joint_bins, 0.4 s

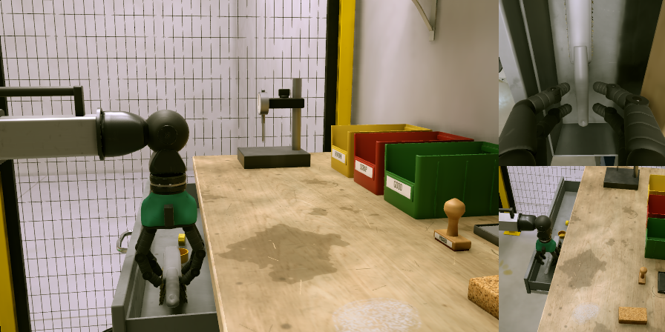R joints -50 116 127 0 -90 4, 518 551 837, -1 0 -100, 70 71 0, 32, tips 18 -24 146, 18 24 146, -18 24 146, -18 -24 146. Torso joints 753. Camera 1072 27 1178, -58 79 -20, 81 59 0

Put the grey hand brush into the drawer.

128 128 128 128 128 128 66 128 128 128 128 128 128 128 128 128 128 128 128 160
